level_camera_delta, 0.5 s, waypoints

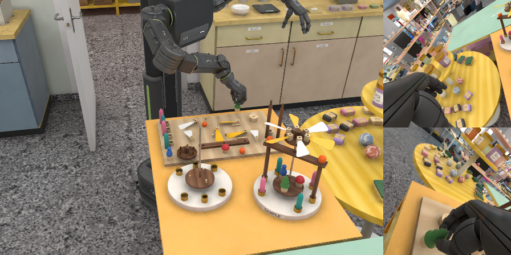R 204 821 1432, 0 100 0, 95 0 -31, 8, tips 13 28 104, 20 52 105, 6 46 105, -8 35 48, -18 34 44. L 423 509 1500, 0 100 0, -74 0 67, 81, tips 13 10 103, 18 -89 104, 3 -90 105, -11 -90 102, -24 -88 86. Base. Camera 909, 0 56 83, 100 1 0

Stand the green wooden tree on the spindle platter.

R462468387498530497492t500507498i499495498m499498499r499501499l500500499 L500500500 B500500500
